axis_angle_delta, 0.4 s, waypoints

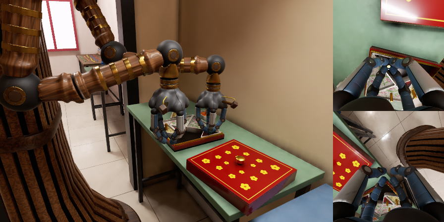R 372 -241 121, 0 0 -100, -31 95 0, 22, tips 0 -21 179, 21 0 179, 0 21 179, -21 0 179. L 609 -101 54, -1 1 -100, -37 -93 -1, 7, tips 0 14 179, 13 0 178, 0 -13 179, -14 0 179. Camera 164 -877 476, 28 89 -36, 95 -30 0

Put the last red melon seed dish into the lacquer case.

right position: 0.0 0.0 0.0; gripper: 2.2; thumb: 0.0 0.0 0.0; index: 0.0 0.0 0.0; middle: 0.0 0.0 0.0; ring: 0.0 0.0 0.0
left position: 0.0 0.0 -0.1; gripper: 1.8; thumb: 0.0 0.7 0.0; index: 0.7 0.0 0.0; middle: 0.0 -0.8 0.0; ring: -0.7 0.0 0.0
